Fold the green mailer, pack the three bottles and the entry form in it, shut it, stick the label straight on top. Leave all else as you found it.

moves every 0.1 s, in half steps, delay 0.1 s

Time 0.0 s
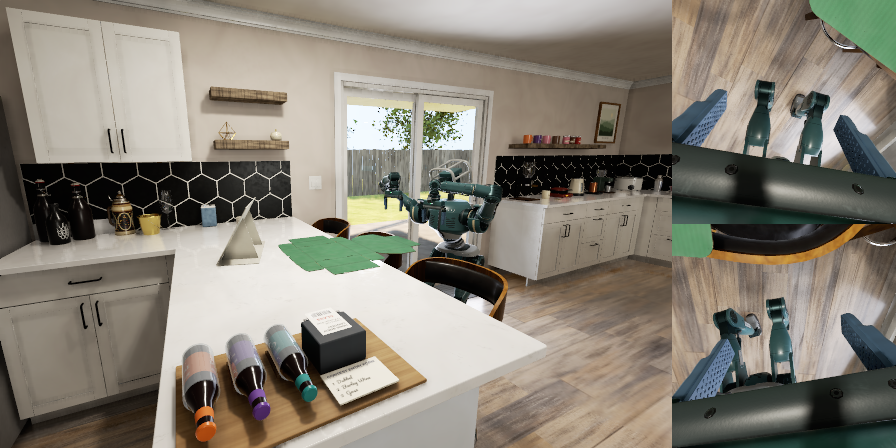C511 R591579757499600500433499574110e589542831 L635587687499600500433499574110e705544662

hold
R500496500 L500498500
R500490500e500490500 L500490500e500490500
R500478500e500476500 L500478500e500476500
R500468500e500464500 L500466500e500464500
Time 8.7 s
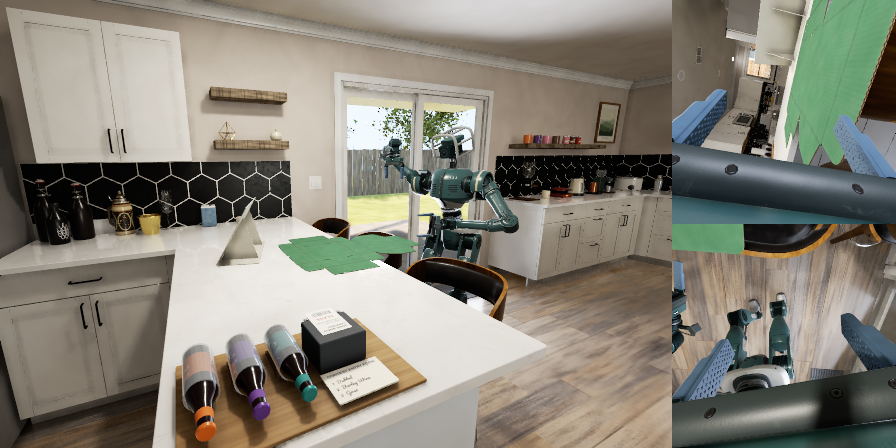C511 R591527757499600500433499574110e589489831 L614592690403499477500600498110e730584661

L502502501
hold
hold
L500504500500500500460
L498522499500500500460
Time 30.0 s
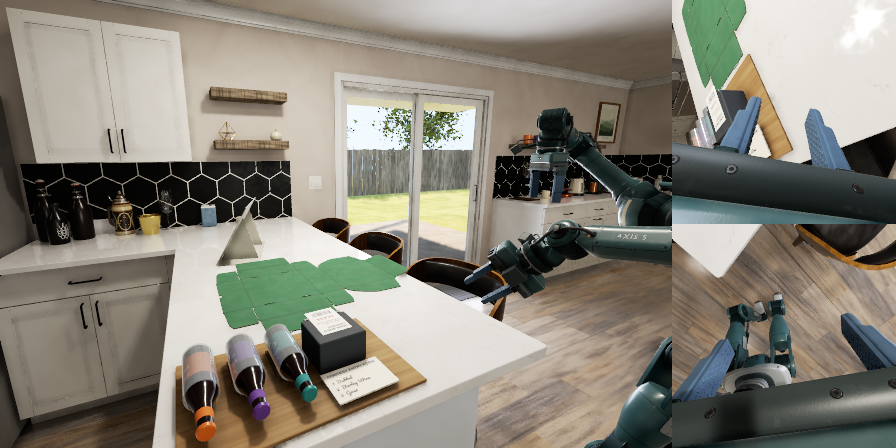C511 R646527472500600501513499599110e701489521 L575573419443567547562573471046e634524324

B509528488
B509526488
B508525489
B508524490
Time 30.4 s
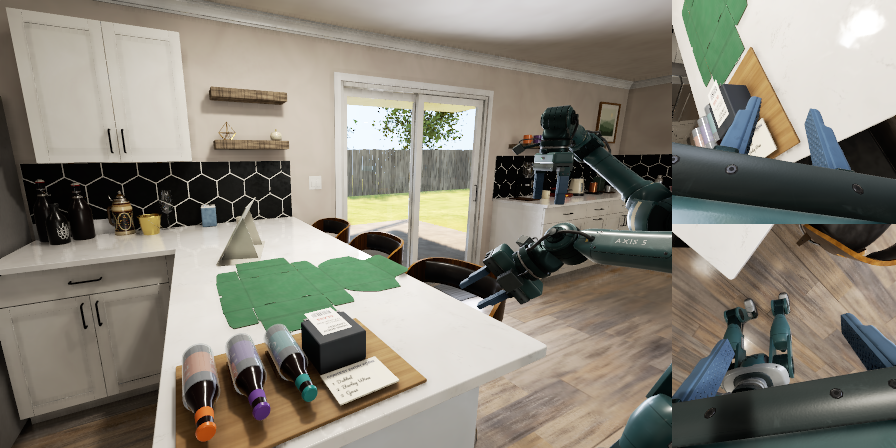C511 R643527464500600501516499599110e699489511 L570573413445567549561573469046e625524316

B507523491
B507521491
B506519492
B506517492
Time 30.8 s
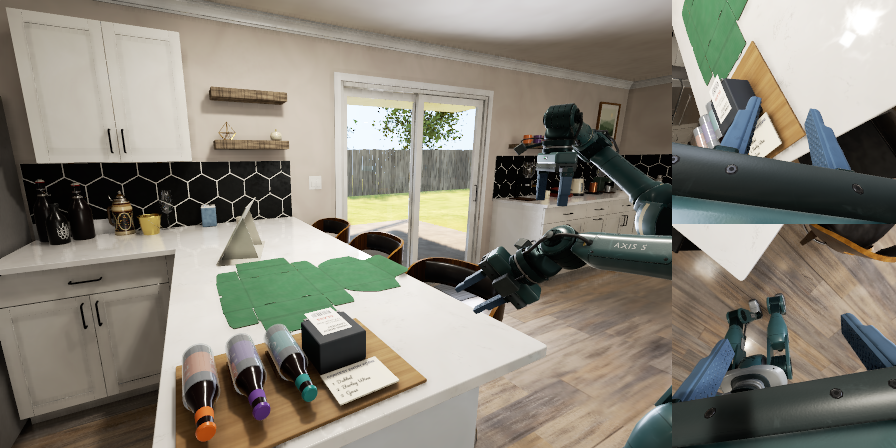C511 R640527457500600501519499598110e698489502 L566573408446567550560573467046e618524310

B505515493
B504513494
B504512495
B504510496
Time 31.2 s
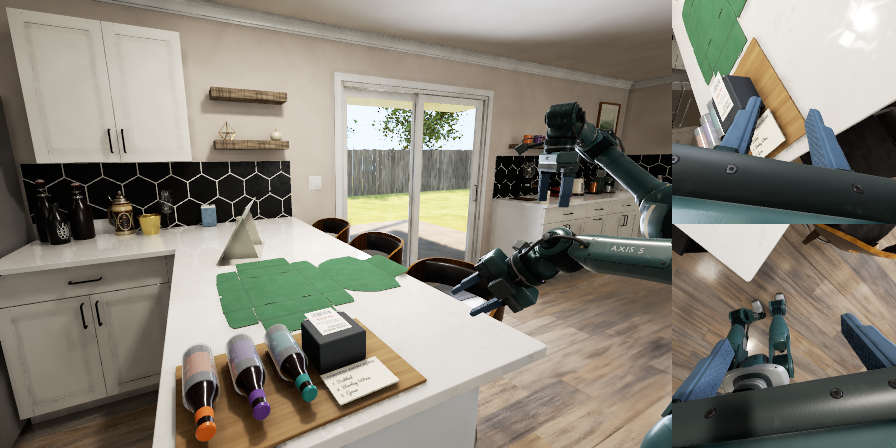C511 R638527452500600501521499598110e697489497 L563573405447567552560573466046e613524306

B503509496
B502507497
B501505498
hold
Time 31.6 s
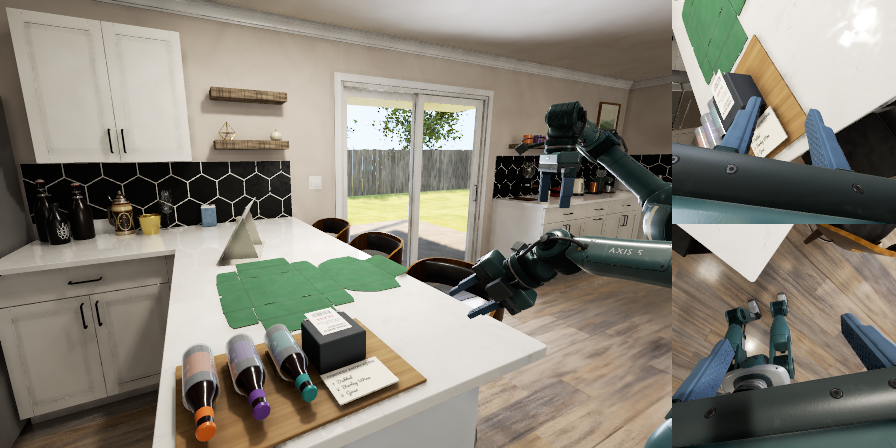C511 R637527450500600501522499597110e696489493 L561573403448567552559573465046e610524304

B501502499
B503504499
B508510497
B513517496
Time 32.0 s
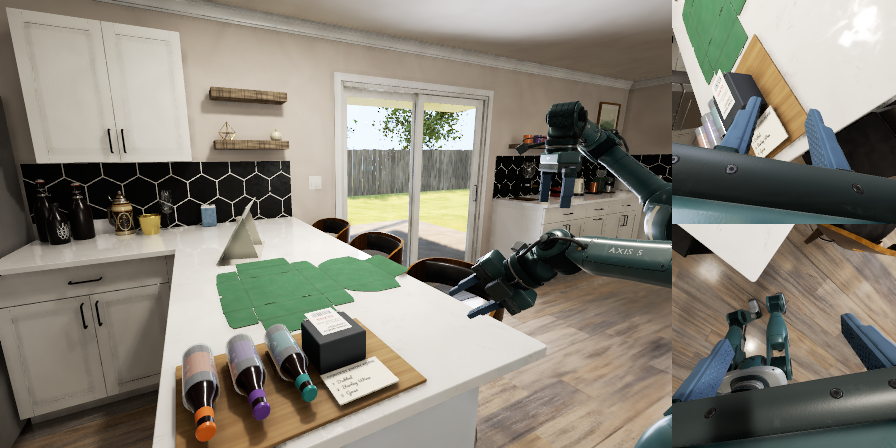C511 R637527449500600501523499597110e696489492 L561573403448567552559573465046e609524303

B518523494
B522528493
B525532492
B527534491
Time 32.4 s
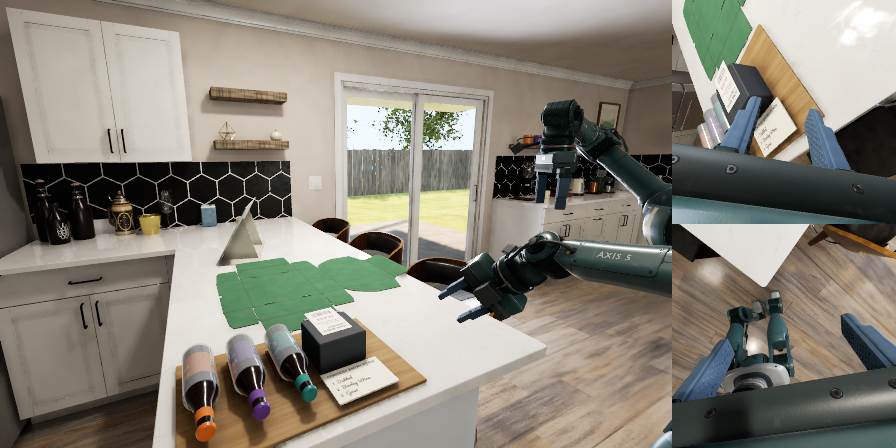C511 R629527443500600501524499597110e689489486 L552573398448567553559573464046e600524298

B528535491
B528535491
B526534492
B524531492
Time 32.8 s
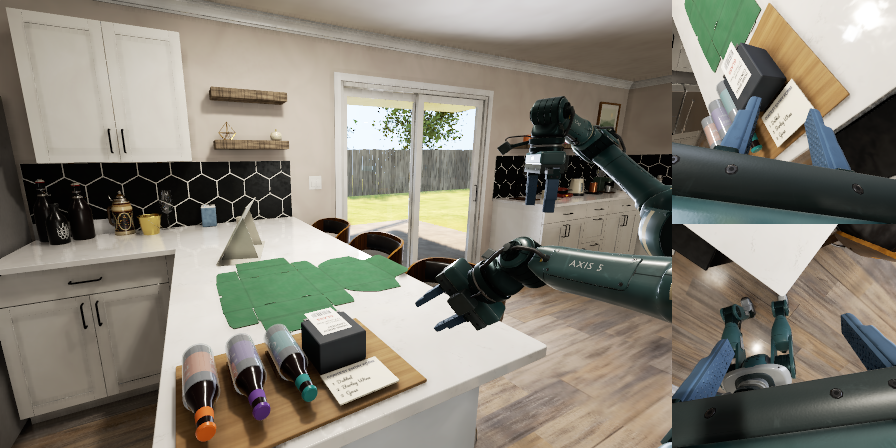C511 R616527433500600501527499596110e677489474 L538573391450567554558573463046e583524289

B521526493
B516521494
B511515496
B507509498
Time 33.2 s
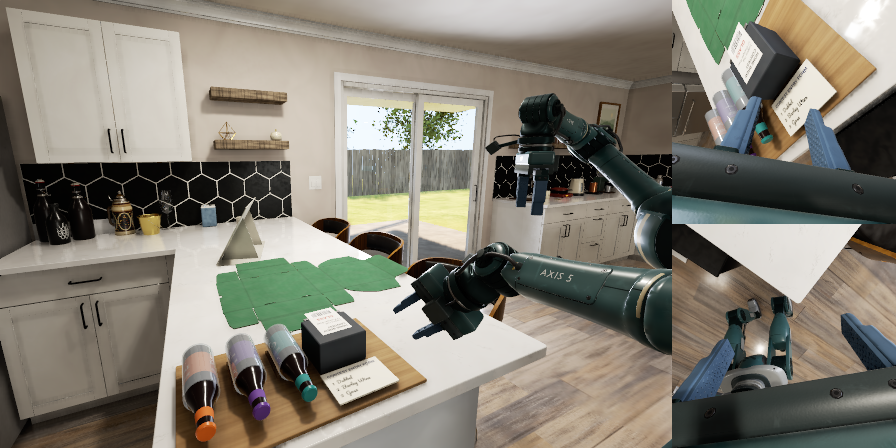C511 R606527426500600501529499596110e668489466 L527573385451567555557573462046e570524282

hold
hold
B500500500
B501502499
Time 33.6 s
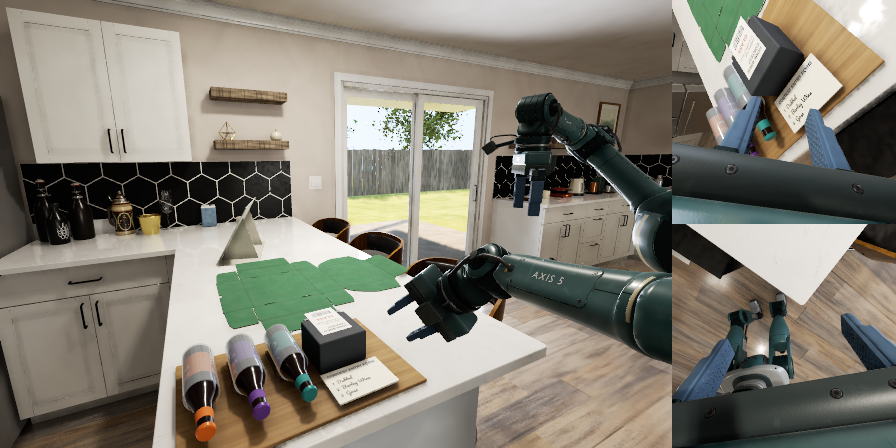C511 R604527425500600501529499596110e666489464 L525573384451567556557573461046e567524281

B502504499
B503504499
B504504499
B505505499
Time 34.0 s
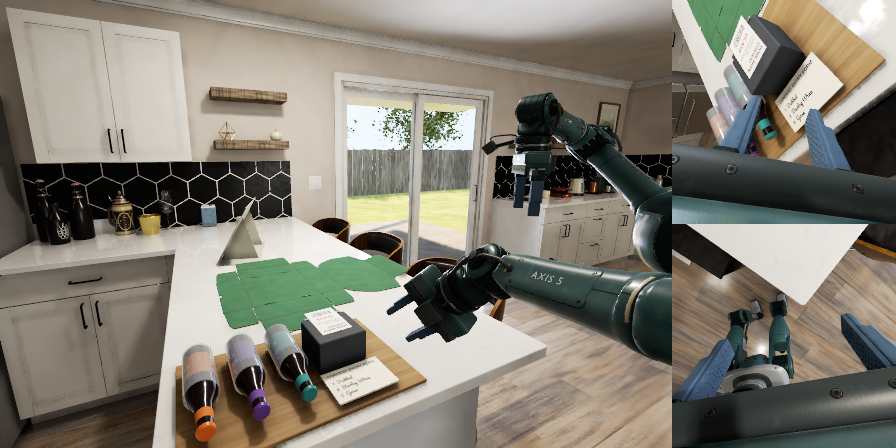C511 R603527424500600501529499596110e666489463 L524573383451567556557573461046e566524280

B505506499
B505507499
B505507498
B505507498
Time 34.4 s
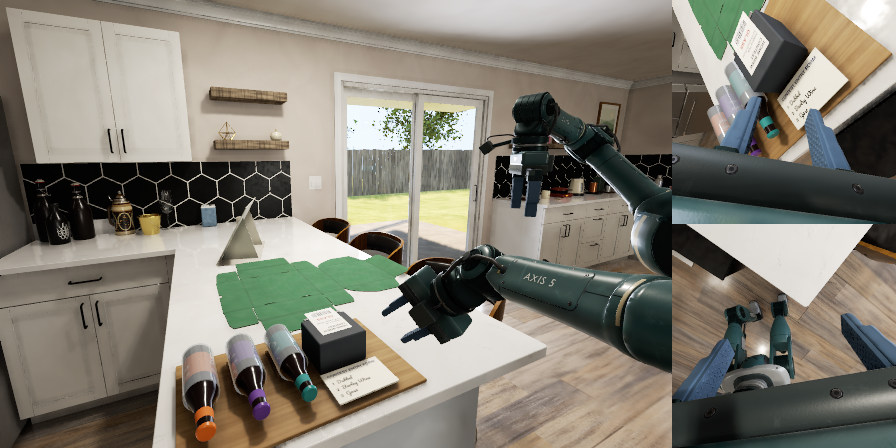C511 R601527422500600501529499596110e663489462 L522573382452567556557573461046e564524279

B506507498
B506508498
B506508498
B506509498
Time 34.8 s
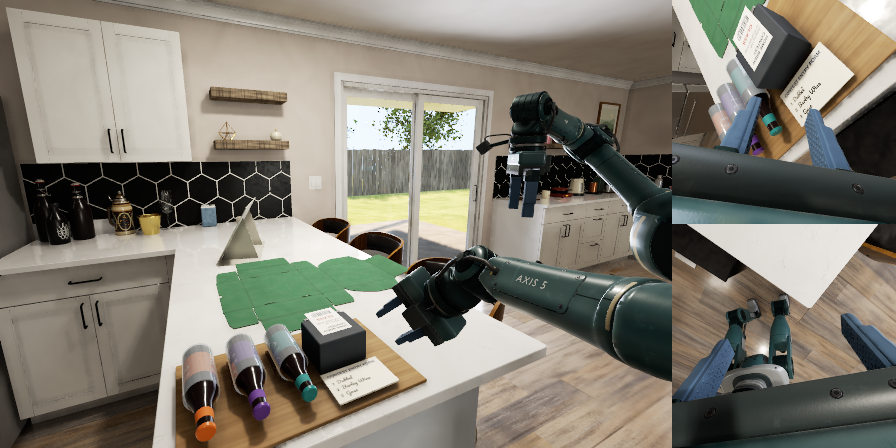C511 R598527421500600501530499595110e661489459 L519573381452567556556573461046e560524277

B507509498
B507509497
B507509497
B507509498
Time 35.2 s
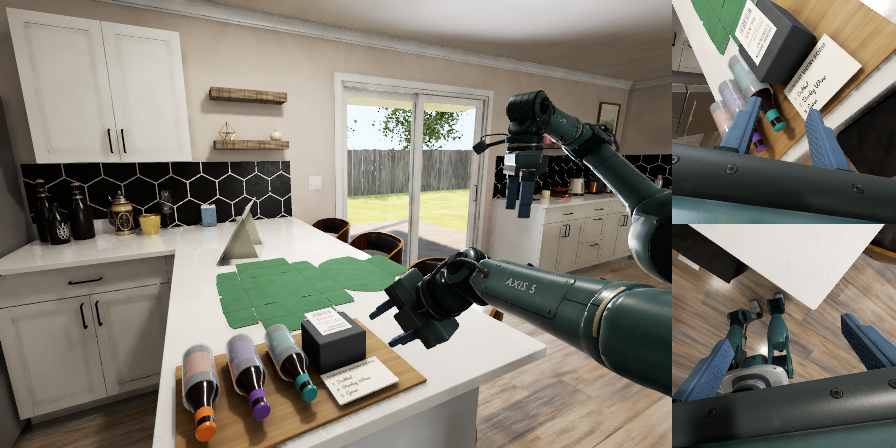C511 R595527418500600501531499595110e658489457 L515573379452567556556573460046e556524275

B507508498
B507508498
B506508498
B506508498
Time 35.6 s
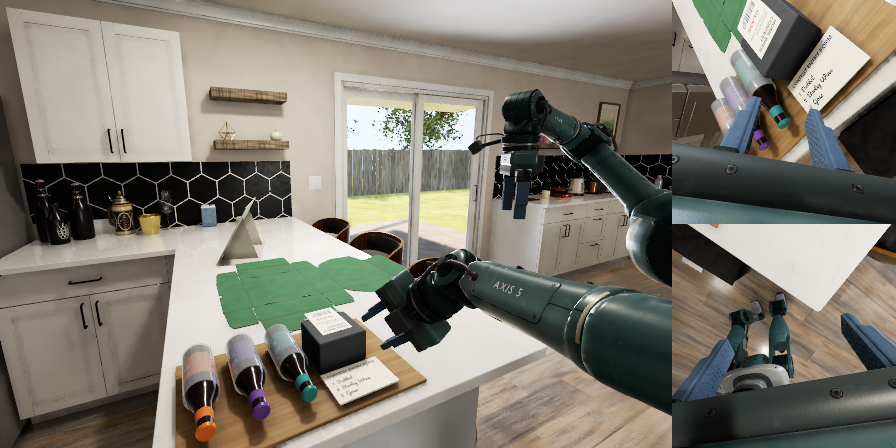C511 R592527416500600501531499595110e655489454 L512573377453567557556573460046e551524273

B506508498
B506507498
B505507498
B505506498
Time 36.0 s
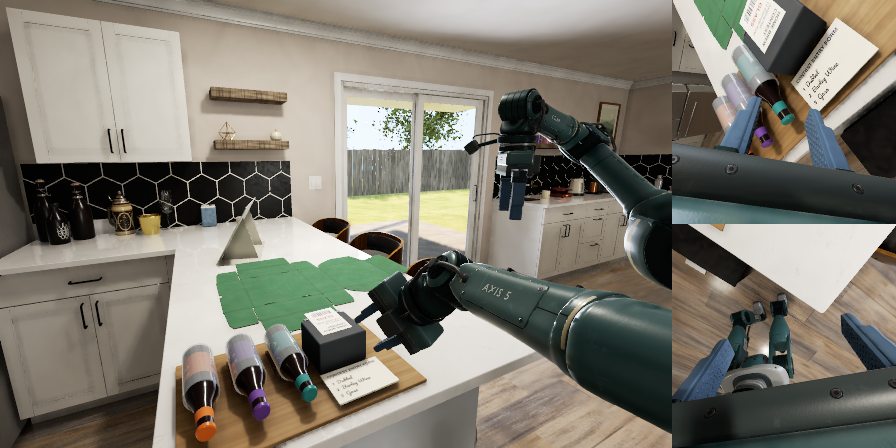C511 R589527414500600501532499595110e652489452 L509573376453567557556573460046e548524272

B504506499
B504505499
B503504499
B503503499
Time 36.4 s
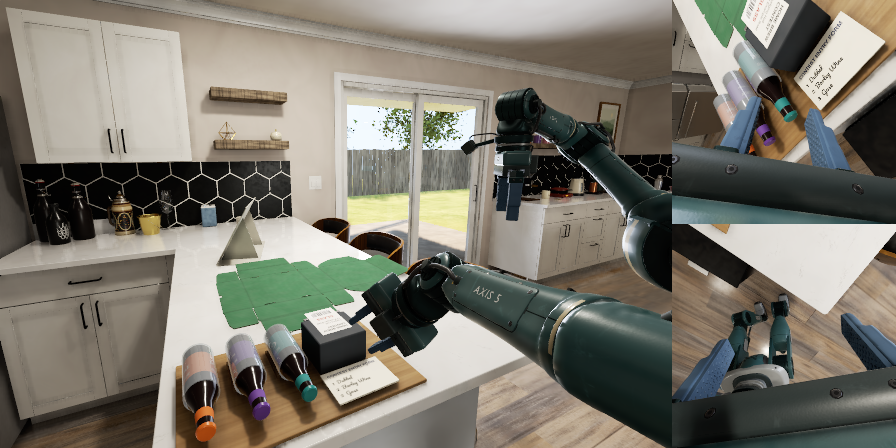C511 R587527413500600501532499595110e650489450 L506573375453567557555573460046e545524270

B502503499
B502503499
hold
hold
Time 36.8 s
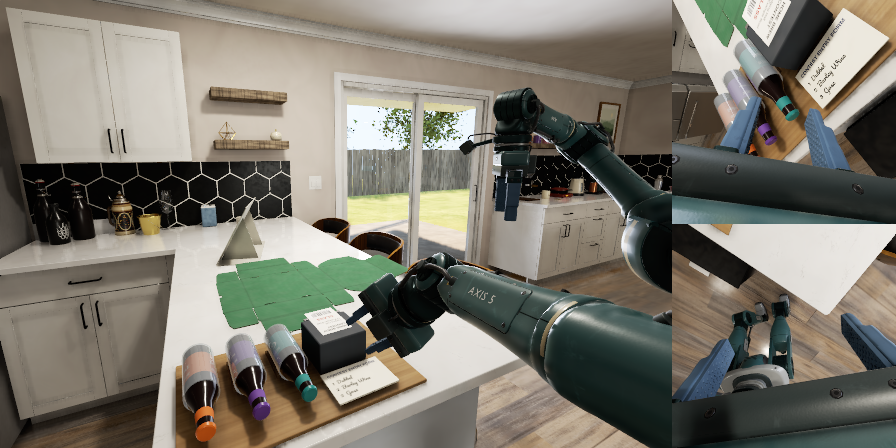C511 R585527412500600501533499595110e649489449 L505573374453567557555573459046e543524270

hold
hold
hold
hold
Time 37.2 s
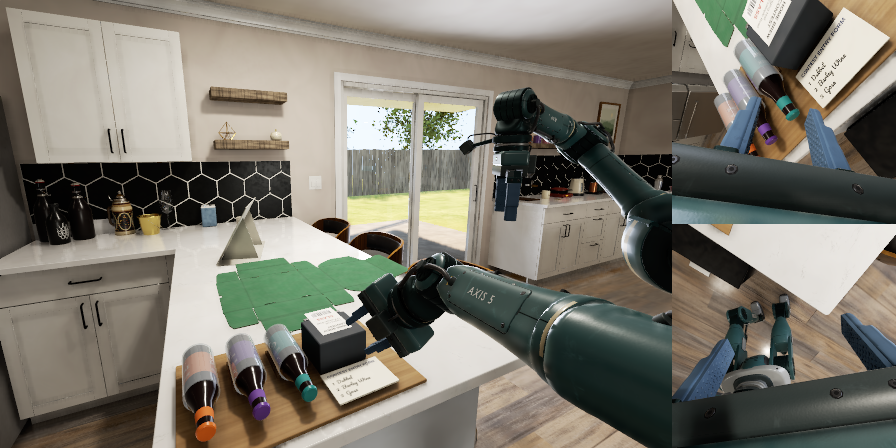C511 R585527412500600501533499595110e649489449 L505573374453567557555573459046e543524270

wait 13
B500502500
B499505499
B498510497
B498515496
B497520496
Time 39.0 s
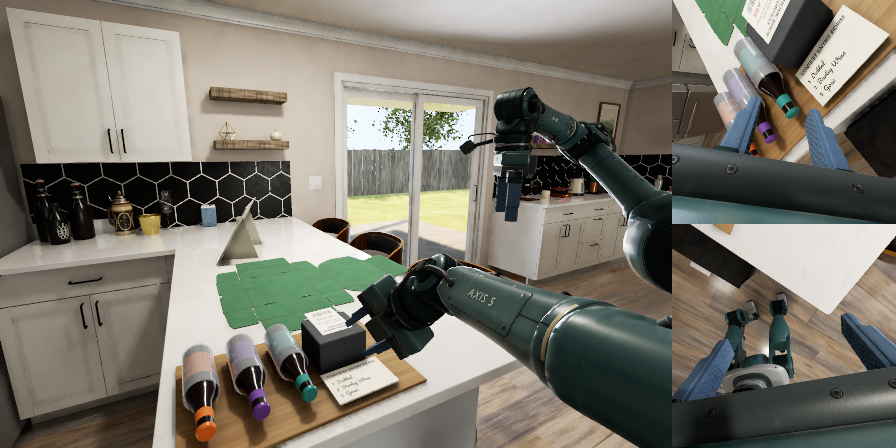C511 R585527411500600501533499594110e649489447 L505573373454567557555573459046e543524268

B496524495
B496528494
B496531493
B495534492
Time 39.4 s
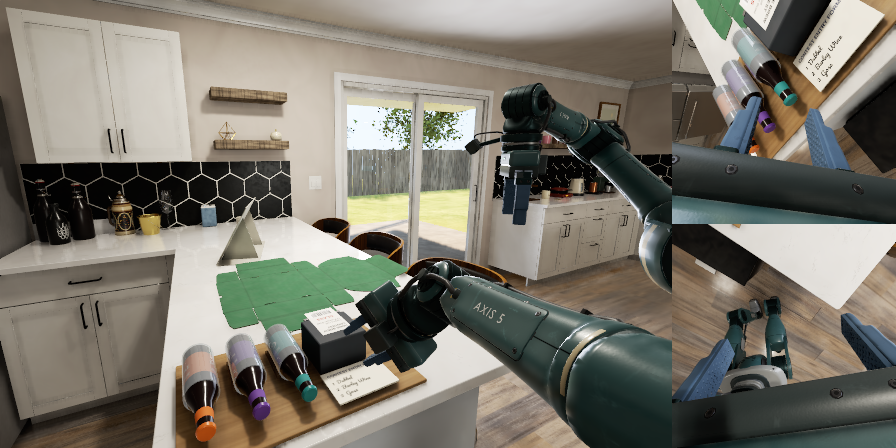C511 R585527402500600501534499594110e649489438 L504573365454567558554573458046e540524260

B494536491
B494538491
B494538491
B494539492
